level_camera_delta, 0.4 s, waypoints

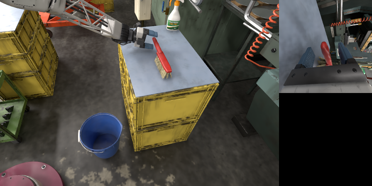R 91 515 825, 98 20 -1, 20 -98 -2, 70. Camera 1268, 2 77 64, 100 -2 0

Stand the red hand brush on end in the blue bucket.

R510502500500500500500
